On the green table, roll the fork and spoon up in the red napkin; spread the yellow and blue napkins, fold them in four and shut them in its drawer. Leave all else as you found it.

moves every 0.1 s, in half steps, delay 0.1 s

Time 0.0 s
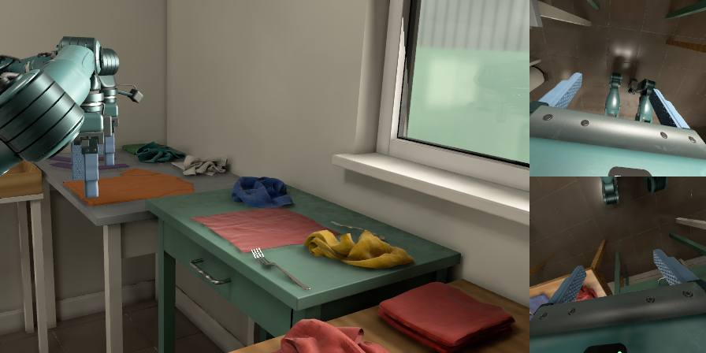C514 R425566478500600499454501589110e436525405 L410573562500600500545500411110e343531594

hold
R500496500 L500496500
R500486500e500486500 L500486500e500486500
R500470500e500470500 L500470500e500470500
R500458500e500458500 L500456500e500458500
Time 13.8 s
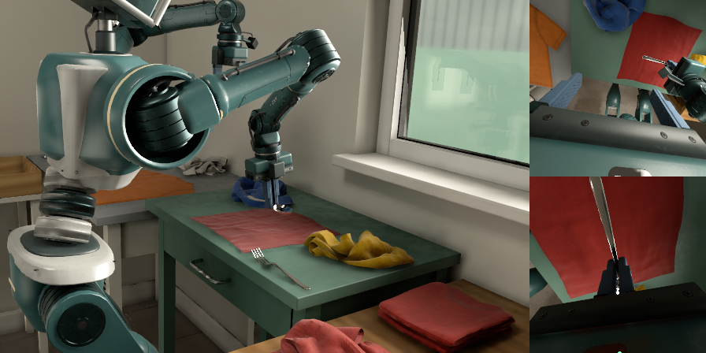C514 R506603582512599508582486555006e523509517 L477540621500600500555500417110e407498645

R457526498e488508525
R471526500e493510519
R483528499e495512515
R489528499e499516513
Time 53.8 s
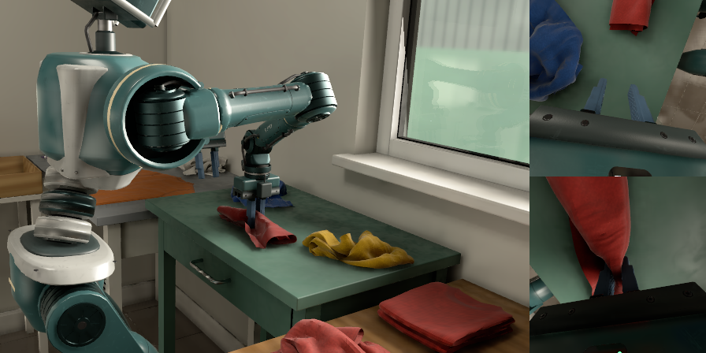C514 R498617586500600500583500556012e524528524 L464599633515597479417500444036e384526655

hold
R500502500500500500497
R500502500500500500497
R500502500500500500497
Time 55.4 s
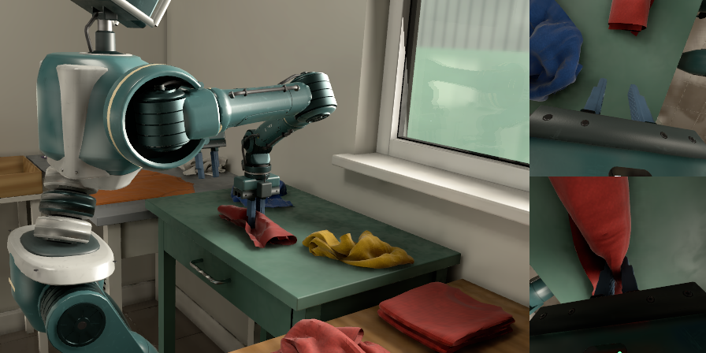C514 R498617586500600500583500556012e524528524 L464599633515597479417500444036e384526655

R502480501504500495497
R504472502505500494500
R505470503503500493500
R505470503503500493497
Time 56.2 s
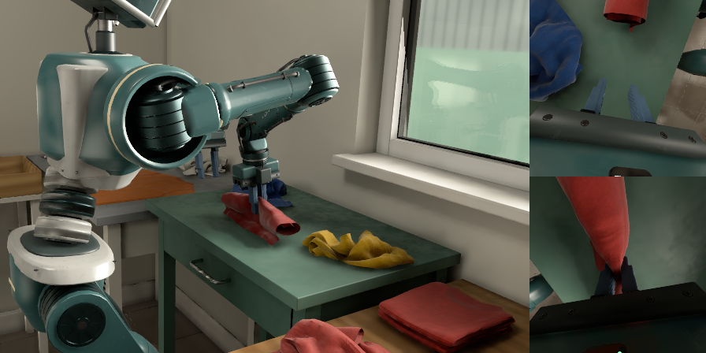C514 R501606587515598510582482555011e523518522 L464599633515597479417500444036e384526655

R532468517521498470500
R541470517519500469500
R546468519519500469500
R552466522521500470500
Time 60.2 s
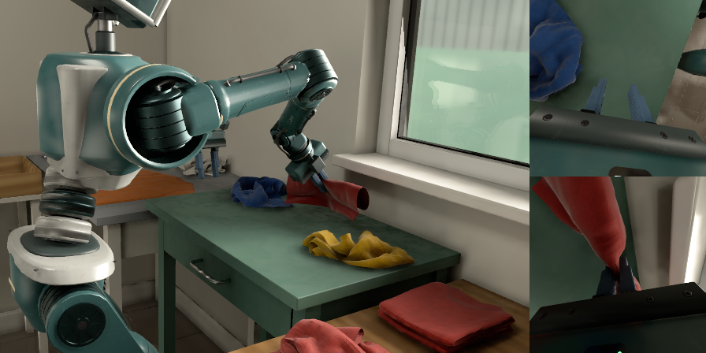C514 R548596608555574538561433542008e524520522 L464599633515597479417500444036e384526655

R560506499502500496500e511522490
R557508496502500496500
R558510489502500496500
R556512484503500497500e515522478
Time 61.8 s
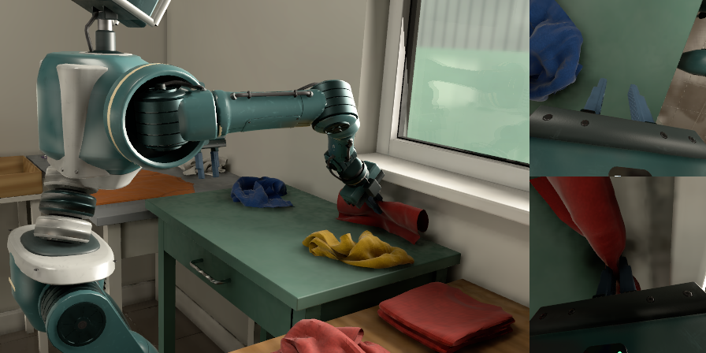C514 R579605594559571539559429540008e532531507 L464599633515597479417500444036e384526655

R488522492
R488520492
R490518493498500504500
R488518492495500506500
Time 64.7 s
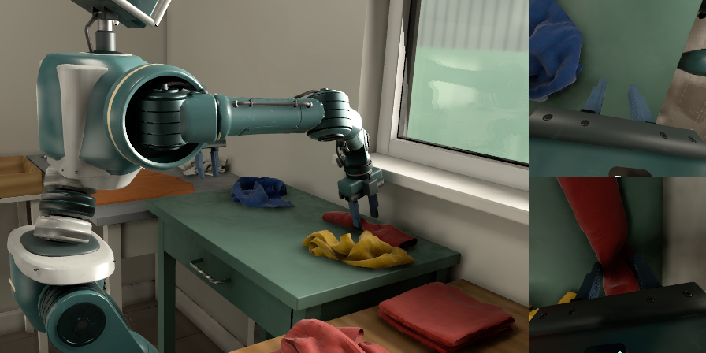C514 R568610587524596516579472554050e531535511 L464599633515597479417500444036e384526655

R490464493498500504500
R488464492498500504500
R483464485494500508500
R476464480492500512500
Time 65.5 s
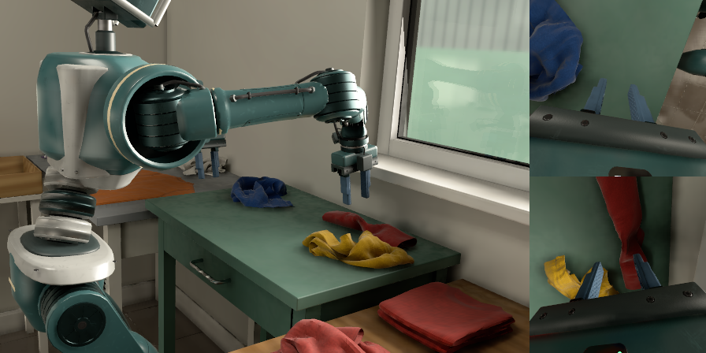C514 R558594578512599508582485556050e532525504 L464599633515597479417500444036e384526655

R468472470494500508500
R488490488
hold
hold
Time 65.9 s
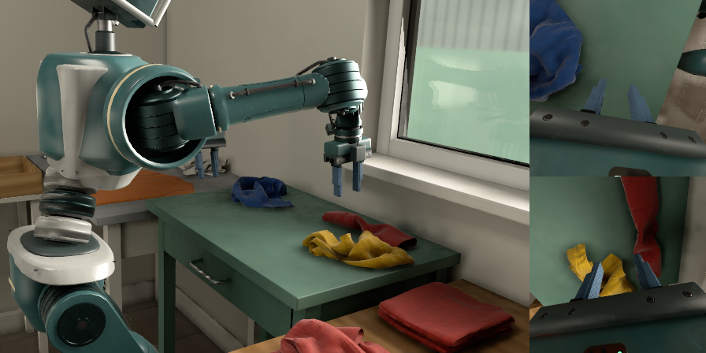C514 R553589573507600505582491556050e533520498 L464599633515597479417500444036e384526655

R508496488499490502500 L524492476504500502496
R514492474497478503500 L550484455506500505500
R520490465497472503500 L563480441506500505500e589466497
R520490465497472503500 L562482443506500505500
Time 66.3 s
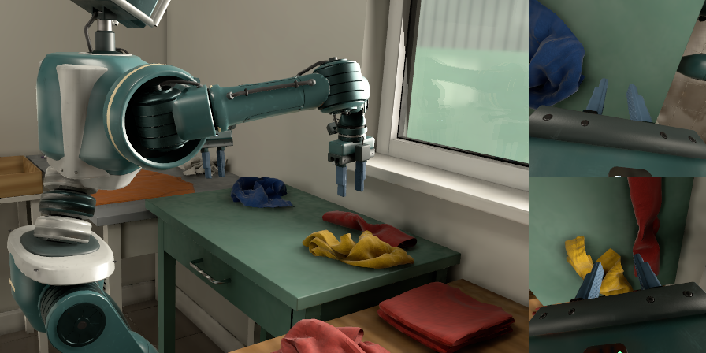C514 R555588570506600504576493564050e533521496 L471597627512597481417500444032e391524655

R518490466497472503500 L559486444507500503500
R518490466497472503500 L559488444507500503500
R518492466497472503500 L559490444506500505500
R518492466497472501500 L559492444506500505500e587480470
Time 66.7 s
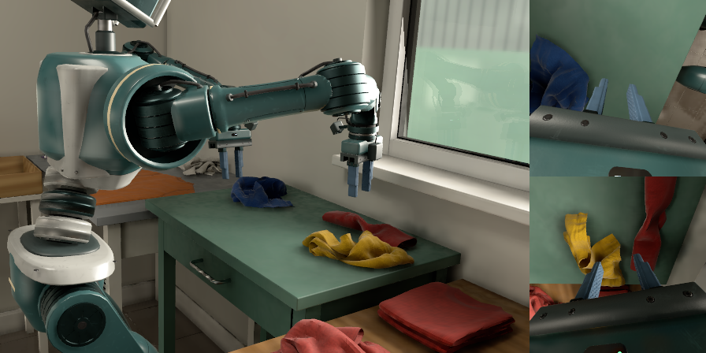C514 R559586562503600503560496580050e534521489 L485594613509599487417500444032e414518651

R518494466497472503500 L557494443505500503500e586478462
R518494466497472503500 L556494445505500503500
R518496466497472503500 L556496445507500503500
R516496466497472503484 L555500444506500505500
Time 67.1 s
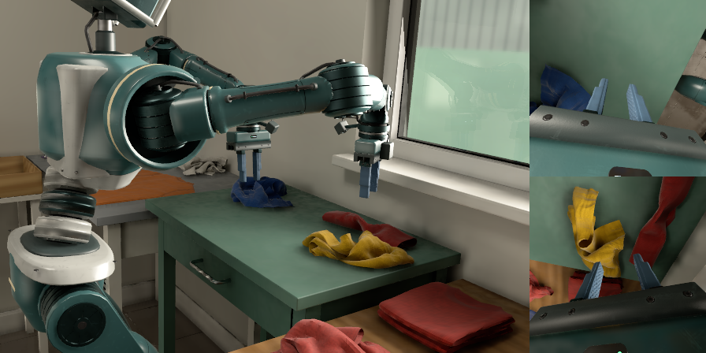C514 R562584556501600501544498590050e534521486 L495593603506599491417500444032e428515645

R516496466497472501500 L555500442505500503500
R515496467498470499500 L555502442504500502500e566500449
R517498468500468500500 L555506442504500502500e563504445
R517498468500468500500 L555510444e561512444
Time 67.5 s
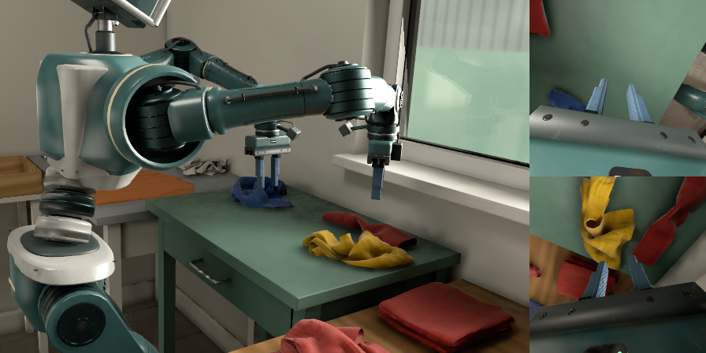C514 R566584549500600500524500597034e534522481 L507593591503600494417500444032e443515635

R516498466500468500500 L553512443504500502500e557516443
R515496467500468500500 L553514443e554518439
R515498467500468500500 L553518443504500502500e549522437
R515498467498468499500 L552520445e549526432
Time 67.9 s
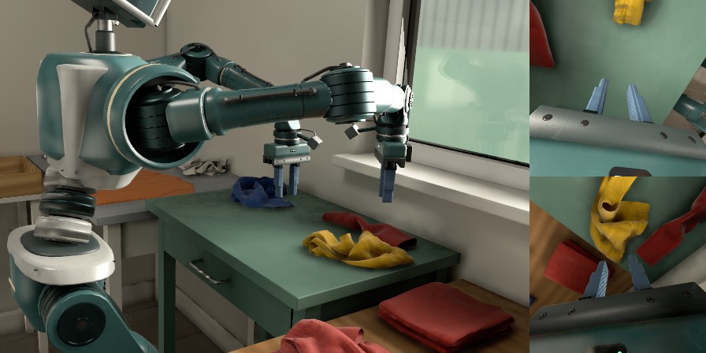C514 R570583541500600500498500600034e534522475 L519597577501600497417500444032e458519619

R513498466498468499500 L551522442504500502500e544528428
R513498466500470500500 L551526442e542532423
R513500466500470500500 L551528442504500502500
R512500468500470500500 L548528447
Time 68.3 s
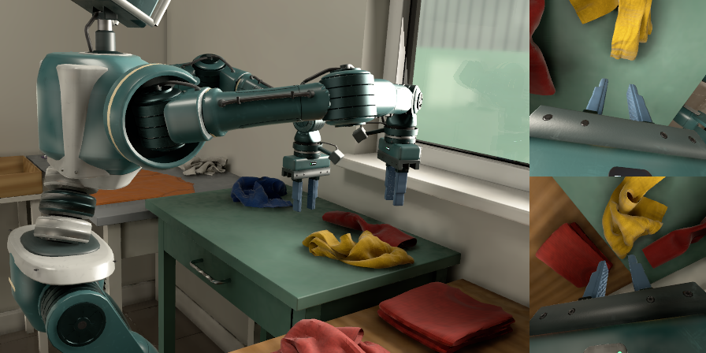C514 R573583534500600500475500597034e533523470 L530602565500600499417499444032e468526603

R508500482500480500500 L529518467503500499500
R503500493
hold
L501500503500500500500
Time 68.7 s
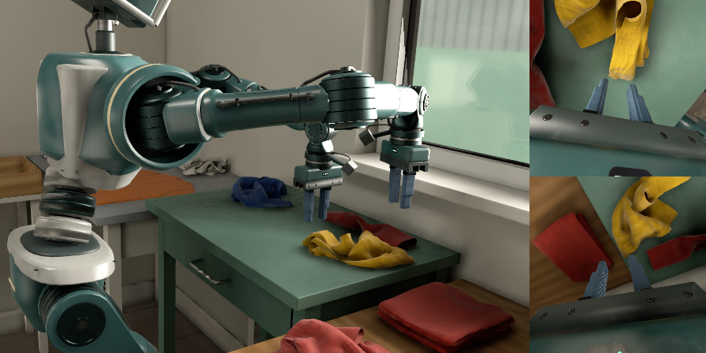C514 R574583531500600500467500594034e533523468 L533604561500600500417500444032e470530596

hold
hold
L500518500500500500496
L500536500
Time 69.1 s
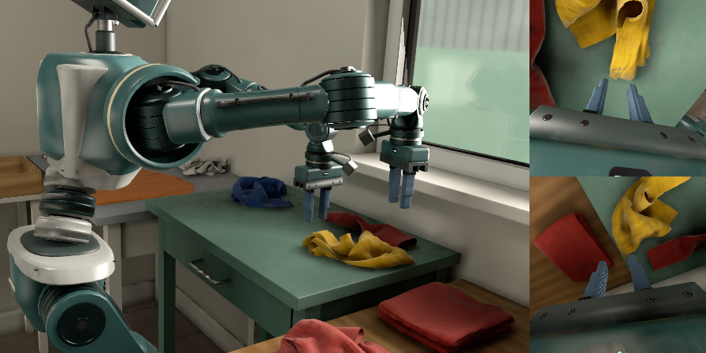C514 R574583531500600500467500594034e533523468 L534605561500600500417500444030e470531596

L499542497
L501536498
L500532500
L500528500
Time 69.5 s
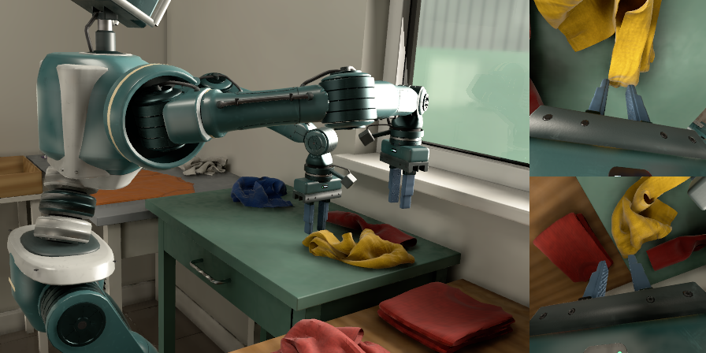C514 R574583531500600500467500594034e533523468 L533613560500600500417500444028e470536595

L500524500
L500520500
L500518500
L500514500
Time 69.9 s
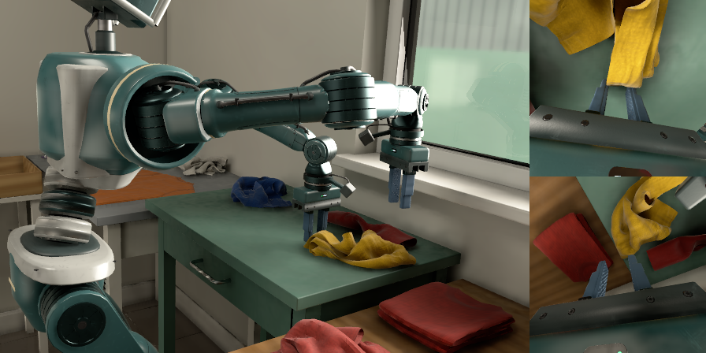C514 R574583531500600500467500594034e533523468 L533618560500600500417500444028e470539594

L500512500
L500508500
hold
hold
L500504500500500500493
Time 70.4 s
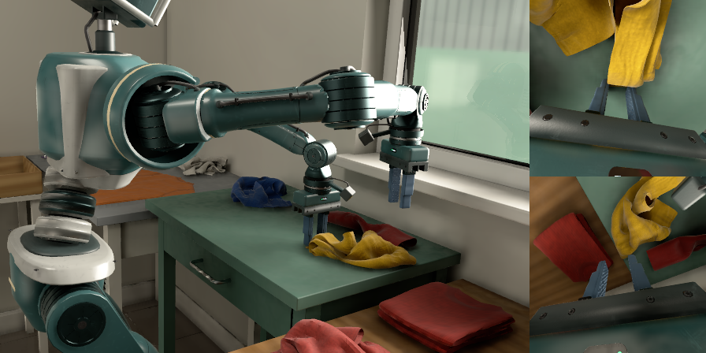C514 R574583531500600500467500594034e533523468 L534619560500600500417500444028e470540593

hold
hold
L499504502
L499504502500500500497
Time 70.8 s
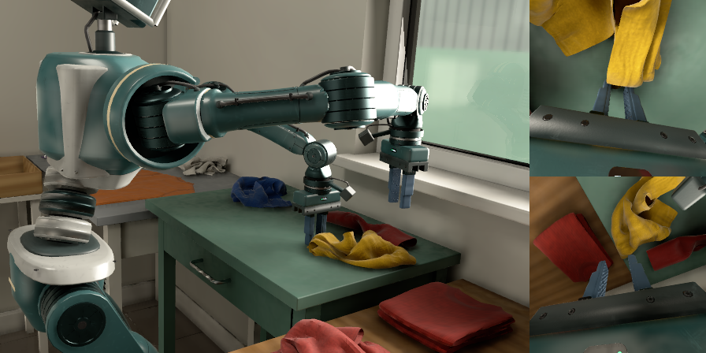C514 R573583531500600500467500594034e533523468 L533619560500600500417500444021e470540594

hold
hold
hold
L500504500502500501494
hold
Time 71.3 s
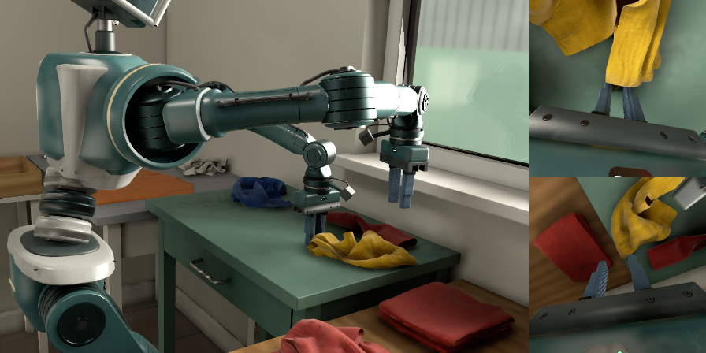C514 R574583531500600500467500594034e533523468 L533619560500600500417500444012e470540594

hold
hold
L500504500500500500497
L500504500500500500505
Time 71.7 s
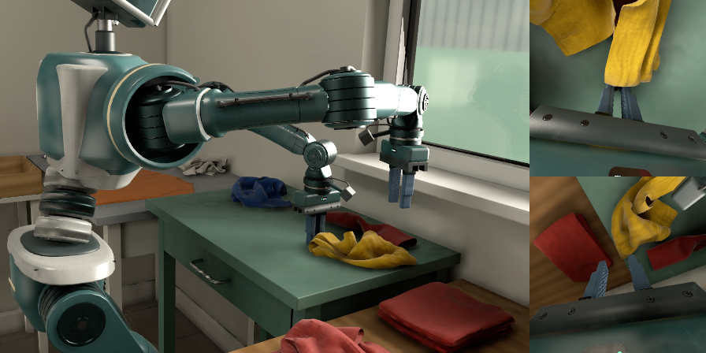C514 R574583531500600500467500594034e533523468 L533619560499600500417500444009e470540593

hold
L499504502
L499504502500500500497
hold
L500504500500500500505
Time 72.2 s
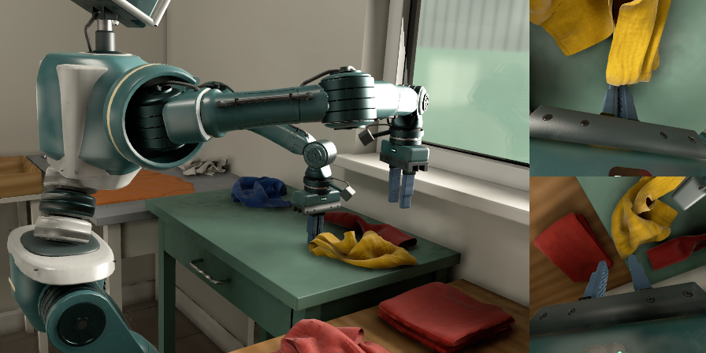C514 R574583531500600500467500594034e533523468 L533619560500600500417500444002e470540594

hold
L500504500502500501495
hold
hold
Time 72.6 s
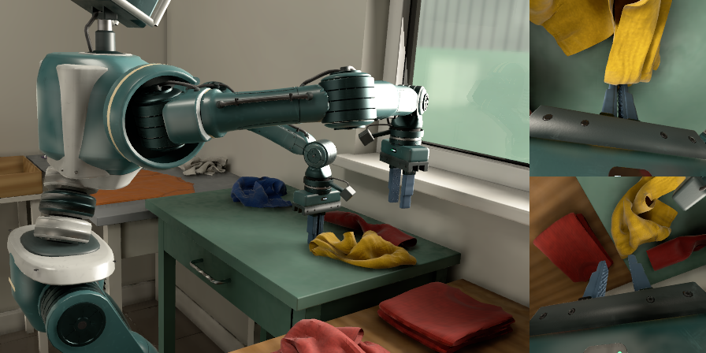C514 R574583531500600500467500594034e533523468 L534619560499600500417500444002e470540593

hold
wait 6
R496506505499496502500 L497486505
R491510509499490502500 L492470512
R487512514500488500500 L490462517
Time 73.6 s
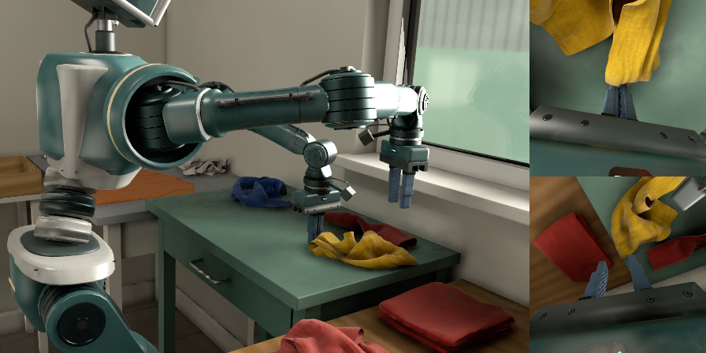C514 R573583532500600500465500594034e533524468 L533617561499600501417500444002e470538595

R484512515501488498500 L488464521498500499500
R484512517500486500500 L486470525
R483512518500484500500 L485476528
R482512520500484500500 L480480533
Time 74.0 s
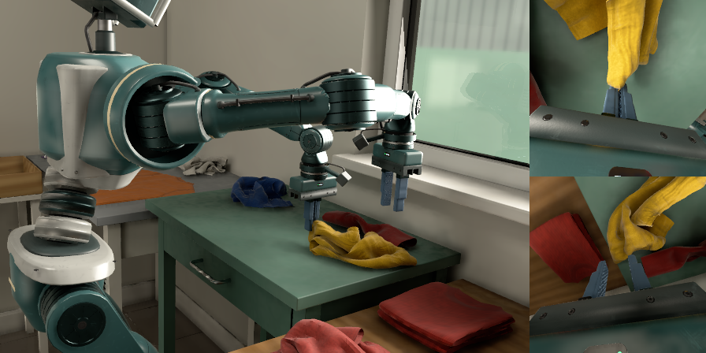C514 R570586535500600500456500590034e534525470 L530610566500600500417500444002e468533603

R479512521500484500500 L477480536
R478512525500484500500 L474482541
R475512526500484500500 L473482545
R474512528500484500500e501496516 L468486549
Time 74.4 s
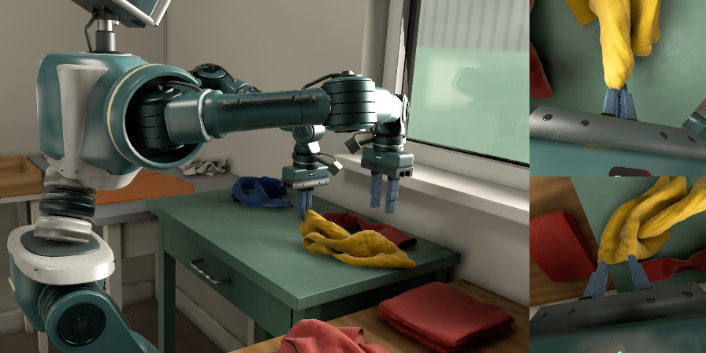C514 R565588540500600500446500584034e534525472 L526606574500600500417500444002e464529613

R471512529500484500500 L467486553
R470510532500484500500 L464490558
R470512532500484500500 L463492562
R467512533500484500500 L458494567e458484553
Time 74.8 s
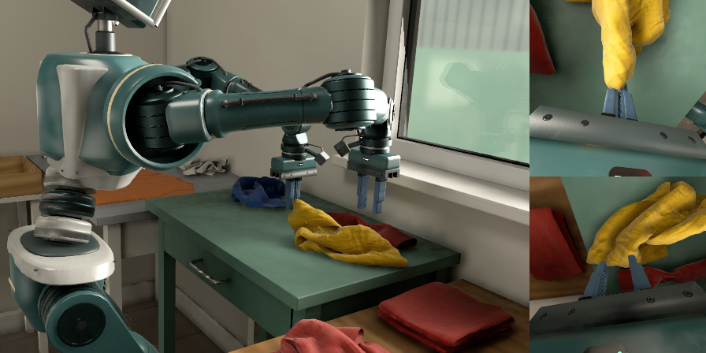C514 R559591546500600500437500577034e535525476 L519604585500600500417500444002e456526624

R467512533500486500500 L459496565e458482547
R478506523 L473498540
R491502509500496500500
L500500500
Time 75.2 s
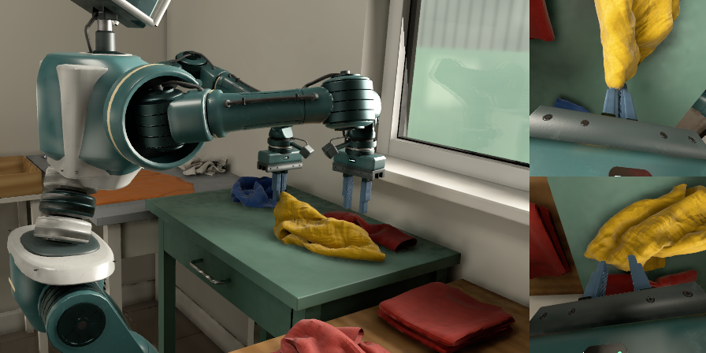C514 R554593552500600500431500572034e535525480 L512603596500600500417500444002e450523631

hold
hold
hold
R496510538500508500496
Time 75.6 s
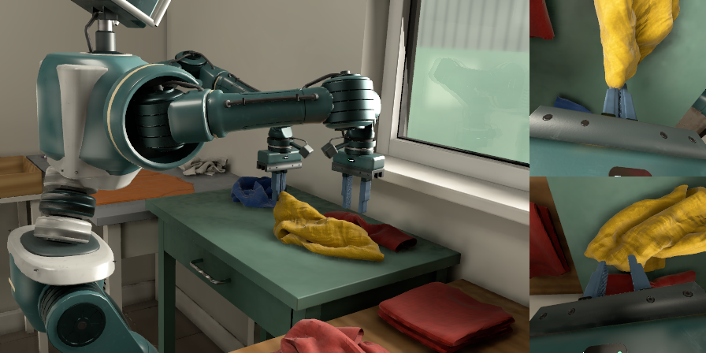C514 R554593552500600500430500571034e535525480 L512603596500600500417500444002e450523631

R491518577500514500500
R488524593500516500500
R490522584500516500500
R493524567502516501500
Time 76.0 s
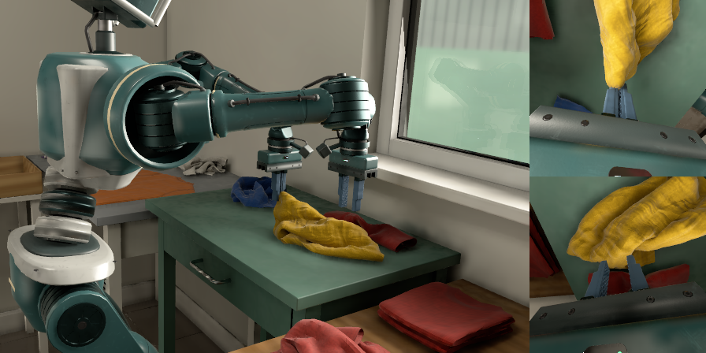C514 R552596566500600499437500578030e534528496 L512603596500600500417500444002e450523631

R496526556502514501500
R500530542501512498500
R502532534
R503534528501504498500
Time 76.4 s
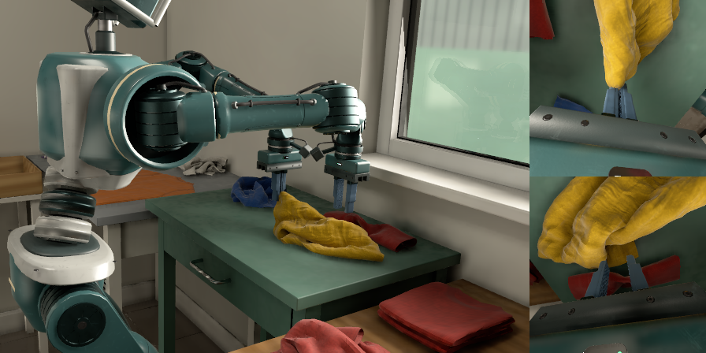C514 R551602577500600500445500583030e532533507 L512603596500600500417500444002e450523631

R501534522500504500500
R501536516500506500500
R501536512
R502524505
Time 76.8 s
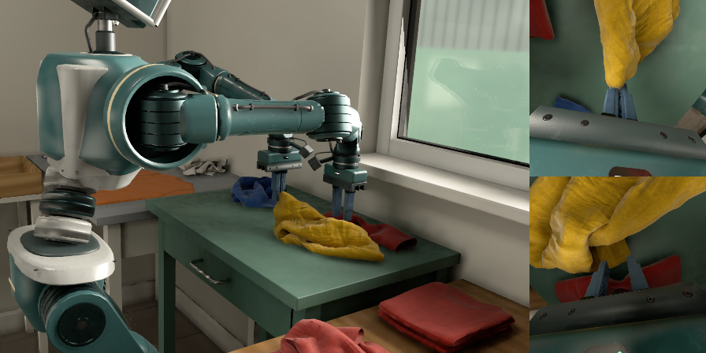C514 R552609581500600500447500585030e530538512 L512603595500600500417500444002e450523631

R499510502500502500500
hold
hold
R503510499500490500500
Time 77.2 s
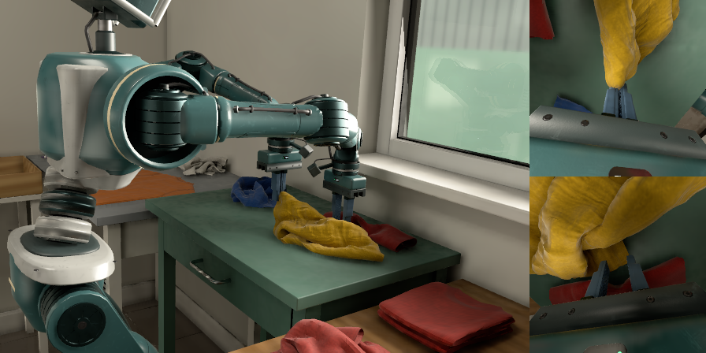C514 R552612582500600500448500586030e530538512 L512603595500600500417500444002e450523631

R504522500500482500500
R504526500500478500500
R503522499500480500500
R501518498500488500500
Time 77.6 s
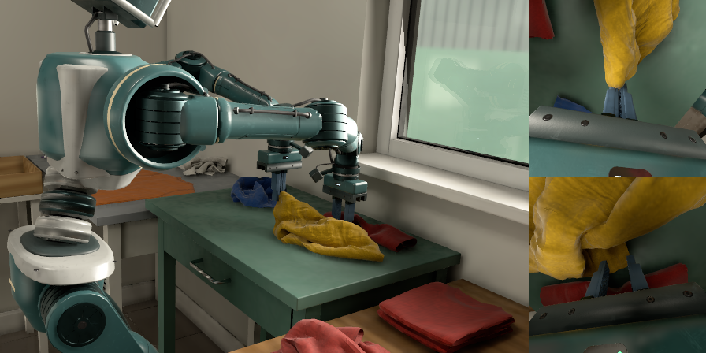C514 R552616582500600500438500579030e530541513 L512603596500600500417500444002e450523631

R500514500
R500510500
R500508500
hold
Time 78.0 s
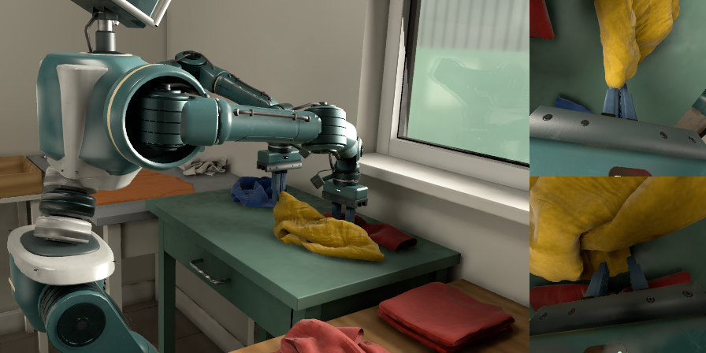C514 R553618582500600500436500577030e530542513 L512603595500600500417500444002e450523631

hold
R500504500500500500493
R500504500500500500490
hold
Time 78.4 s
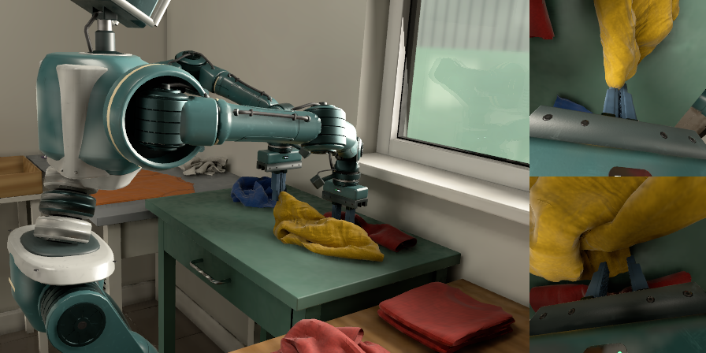C514 R553618582500600500436500577022e530542513 L512603595500600500417500444002e450523631

hold
hold
R498504499500500500493
hold
hold
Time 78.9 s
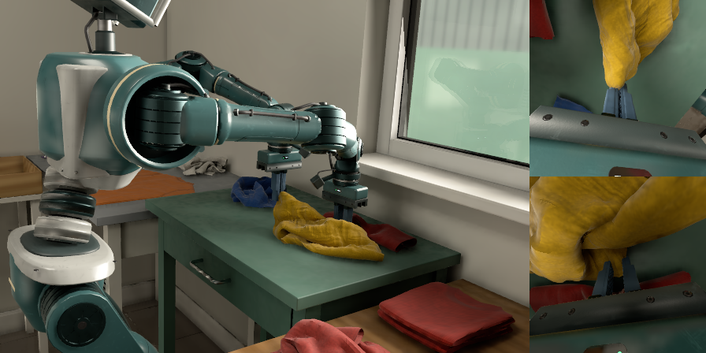C514 R552618582500600500436500576013e530542513 L512603595500600500417500444002e450523631

hold
R500504500500500500496
hold
hold
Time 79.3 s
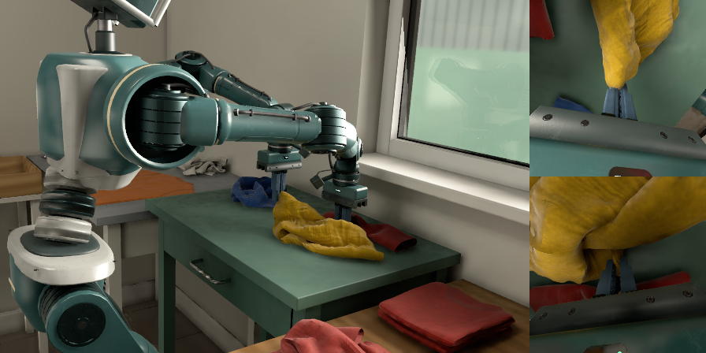C514 R552618582500600500435500576009e530542513 L512603595500600500417500444002e450523631

hold
R501504498500500500497
hold
R498504499500500500505
hold
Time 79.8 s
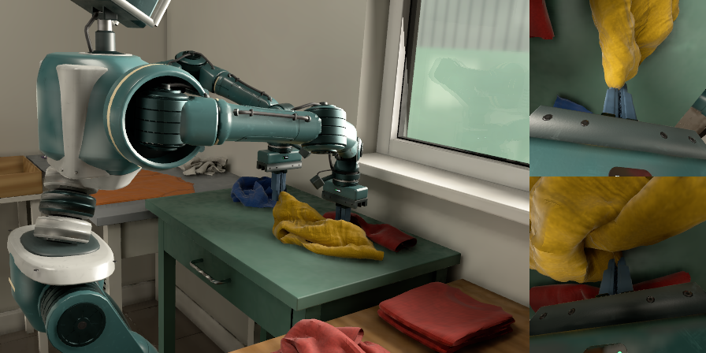C514 R552618582500600501435500576005e530542513 L512603595500600500417500444002e450523631

hold
R500504500499500502495
hold
hold
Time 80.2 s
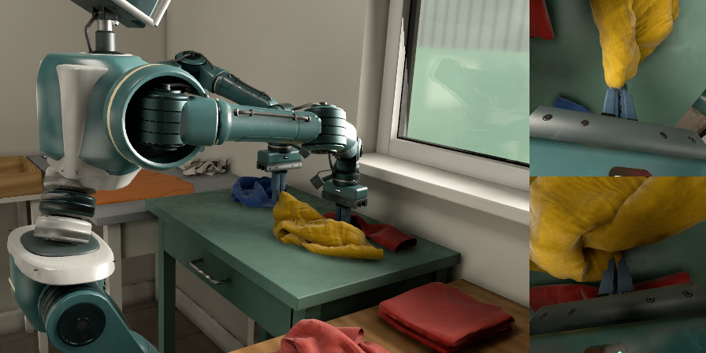C514 R552618582500600500435500576002e530542513 L512603595500600500417500444002e450523631

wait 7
R499488497500504500500 L498490504
R500474496500508500500e505478494 L495480506
R501464494500510500500e505468489 L495472506
R500462491500510500500e507472490 L493472506
